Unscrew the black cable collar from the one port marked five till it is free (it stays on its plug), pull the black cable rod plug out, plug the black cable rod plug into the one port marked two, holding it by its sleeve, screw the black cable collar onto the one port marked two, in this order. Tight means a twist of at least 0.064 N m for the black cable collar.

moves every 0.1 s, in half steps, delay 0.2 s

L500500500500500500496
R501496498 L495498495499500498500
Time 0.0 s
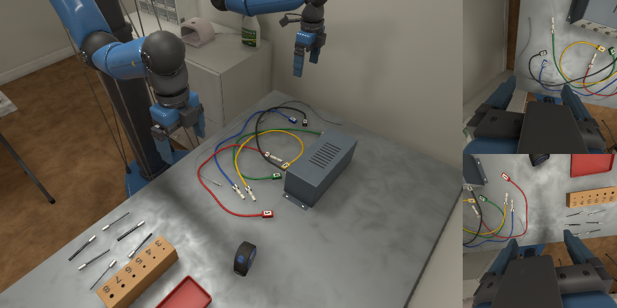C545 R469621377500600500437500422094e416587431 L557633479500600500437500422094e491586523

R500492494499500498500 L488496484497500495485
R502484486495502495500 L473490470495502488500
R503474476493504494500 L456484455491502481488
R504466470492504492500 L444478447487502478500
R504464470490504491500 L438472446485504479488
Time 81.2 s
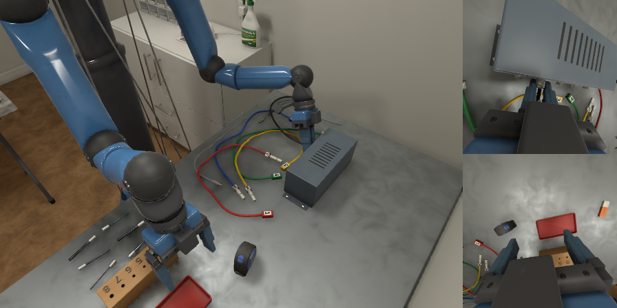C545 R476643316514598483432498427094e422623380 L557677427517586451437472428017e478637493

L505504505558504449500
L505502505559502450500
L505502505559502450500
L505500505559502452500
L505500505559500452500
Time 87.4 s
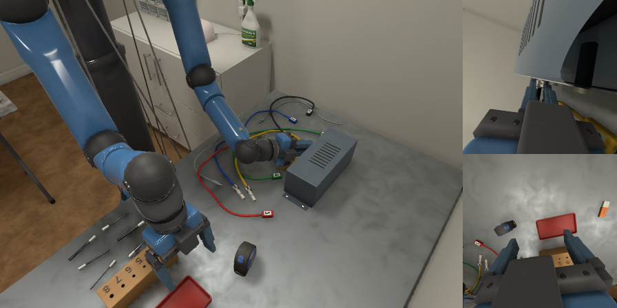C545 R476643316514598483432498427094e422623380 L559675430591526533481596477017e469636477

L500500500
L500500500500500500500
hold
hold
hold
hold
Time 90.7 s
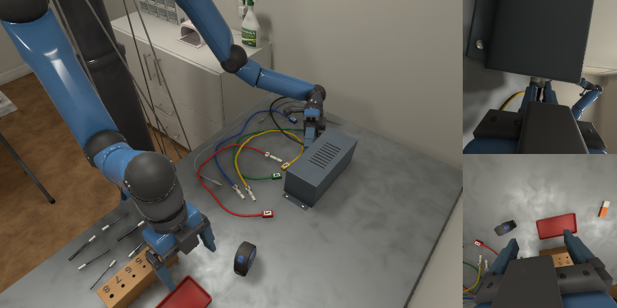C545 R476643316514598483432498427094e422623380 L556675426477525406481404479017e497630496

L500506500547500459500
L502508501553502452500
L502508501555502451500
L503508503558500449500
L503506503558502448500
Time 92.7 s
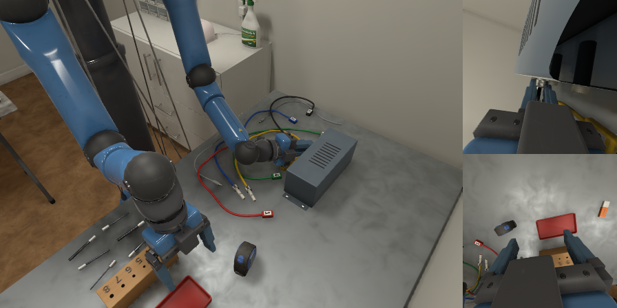C545 R476643316514598483432498427094e422623380 L559675430591524533482596479017e469636477

hold
hold
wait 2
L499502502489500509500
L499504502475500522500
L499506502456500540500
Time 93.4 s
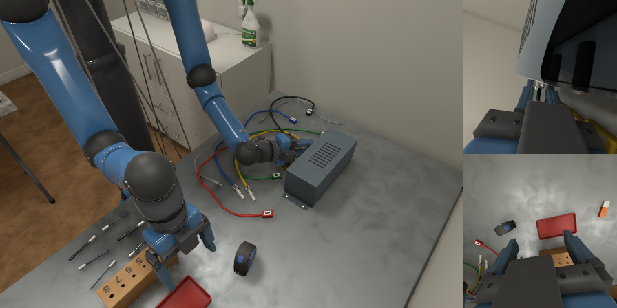C545 R476643316514598483432498427094e422623380 L559675430591525534482596479026e469635477

L498508499439500556500
L495506496431500562500
L494504492429500561500
L494504492429500561500
L494504492431500562500
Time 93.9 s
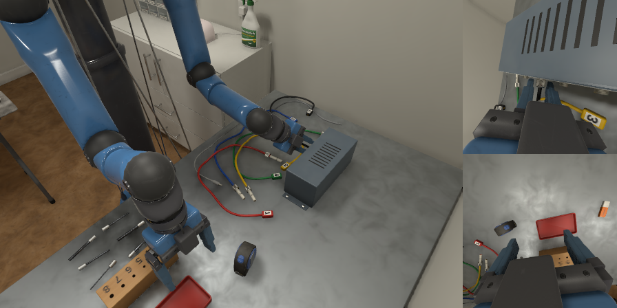C545 R476643316514598483432498427094e422623379 L559677430571570512448562442026e468638486

L494502492429500563500
L492500492429500563500
L491498493429500563500
L493496494426502567500
L495496495426502567500
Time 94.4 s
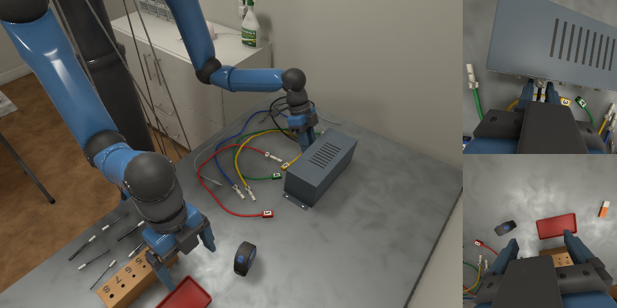C545 R476643316514598483432498427094e422623379 L557677427521587455435478427026e476638492

L497494497432500560500
L496492499442500552500
L498492499455500542500
L498494499470500527486
L498498499484500512500
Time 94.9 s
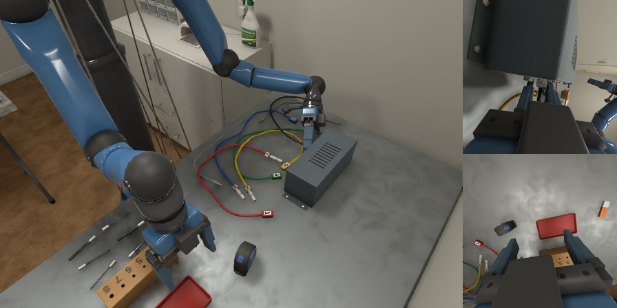C545 R476643316514598483432498427094e422623380 L556676426481541411469411466026e491633496

hold
hold
hold
L500500500
L500500500502500501500
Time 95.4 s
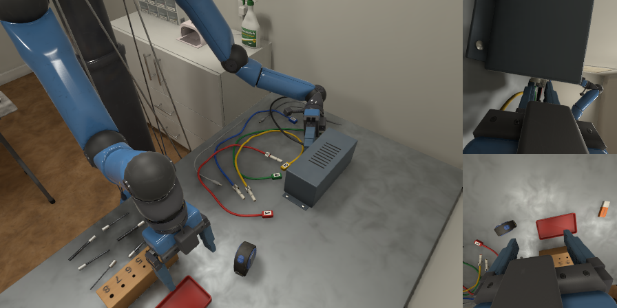C545 R476643316514598483432498427094e422623380 L556675426477524406481404480017e497630496

L500500500508498494494
L500502500519500484500
L500506500535500470500
L500506500547500457500
L501508502555500453500
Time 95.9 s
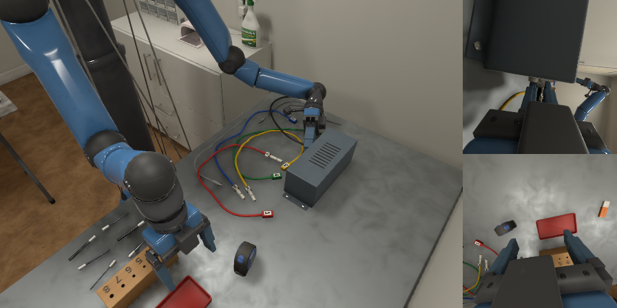C545 R476643316514598483432498427094e422623380 L556675426478533408475407473017e494632496

L501508502557500451500
L503508503558502448500
L503506503558502448500
L505506505558500449500
L505502505558502449500
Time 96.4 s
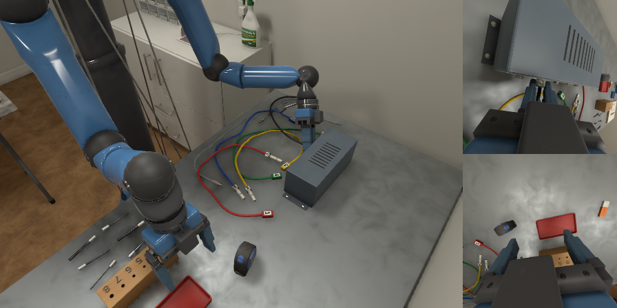C545 R476643316514598483432498427094e422623379 L556677427506578438442452434018e480637494

L505502505558502449500
L505500505558502448500
L505498505560502448500
L505496505559502450500
L505496505558502449500
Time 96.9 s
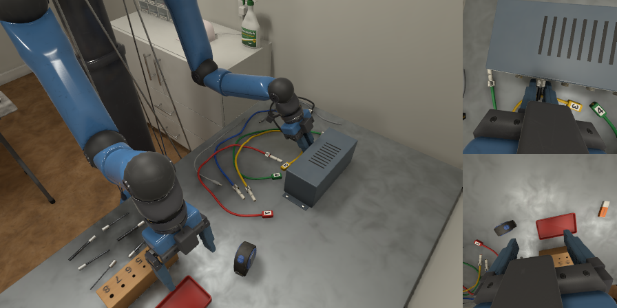C545 R476643316514598483432498427094e422623380 L558677429549586487436526427018e471638489

L505496505558500449500
L503494505557500451500
L501494502554502455500
L500494500541502466500
L498496499524500480510
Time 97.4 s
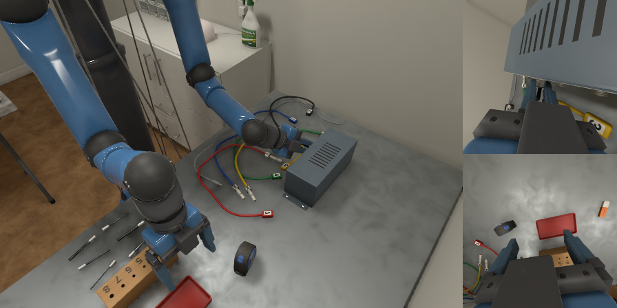C545 R476643316514598483432498427094e422623380 L559676430584548526465584459018e468637482

L500498500513500491509
L500500500
hold
hold
hold
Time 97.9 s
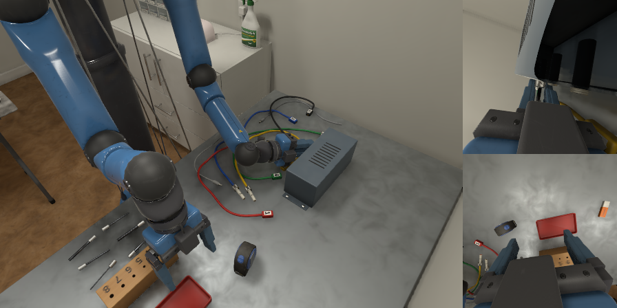C545 R476643316514598483432498427094e422623380 L559675430591524534482596480028e469635476

hold
hold
L496498499495500503500
L492498498492500508504
L487496496486500515500
L481494495476500520509
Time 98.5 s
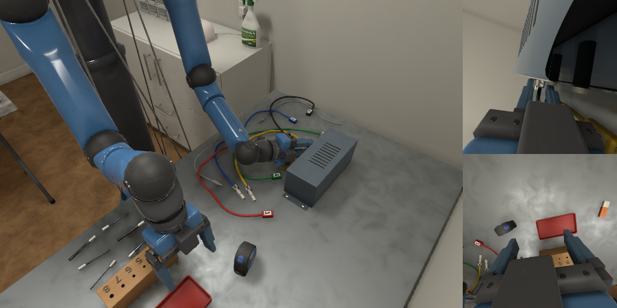C545 R476643316514598483432498427094e422623380 L559675430591527533480595477027e469636477

L475486493468500526500
L471480492464500534506
L472474494461500537500
L476468497459500536506
L480464505459498536500
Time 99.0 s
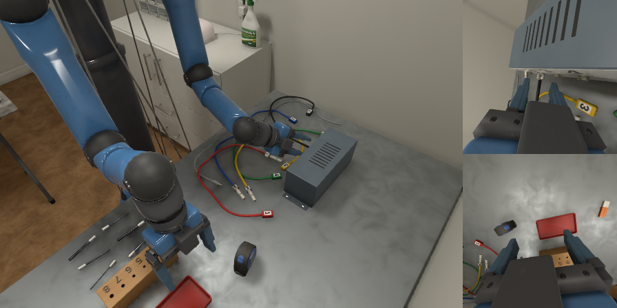C545 R476643316514598483432498427094e422623380 L552671428580556521458578453042e466638484

L485462510459498536505
L490460514459500536500
L495458519459500536506
L499460525459500536500
L503464528464500534511
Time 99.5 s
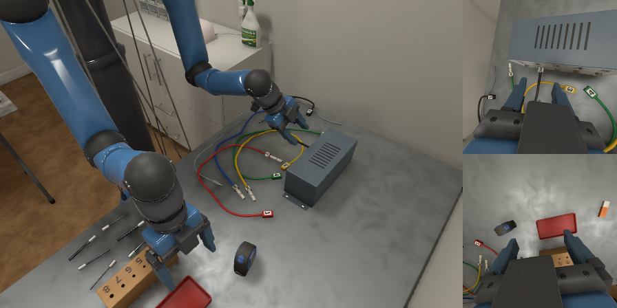C545 R476643316514598483432498427094e422623379 L548661430555583493438535430058e466639490

L504472522472500526500
L505484514481500516500
L502492507
hold
hold
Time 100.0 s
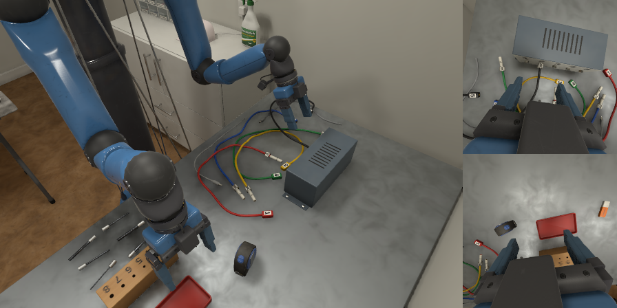C545 R476643316514598483432498427094e422623380 L549654436534589469433500425070e470639493

hold
hold
hold
hold
hold
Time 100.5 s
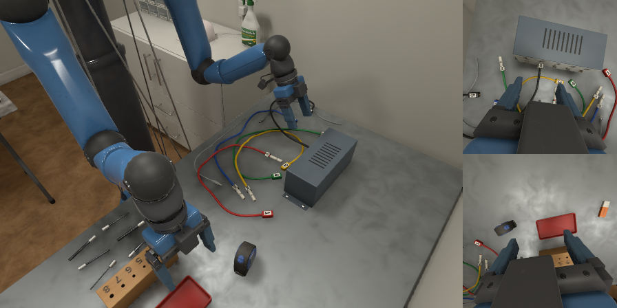C545 R476643316514598483432498427094e422623380 L549653436534589470433500425070e470639493

hold
hold
hold
hold
